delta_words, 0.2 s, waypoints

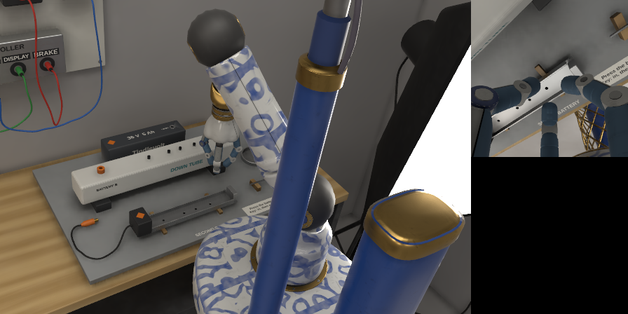R 52 852 1072, 0 100 0, 81 -1 -58, 25, tips 0 -19 147, 19 11 147, -18 10 147. Base. Camera 1797, 7 61 79, 99 -11 0

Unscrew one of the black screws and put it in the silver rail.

R left 19 up 13 away 29 cw 6 close 23t500512495i485491493m515491492 B500500500
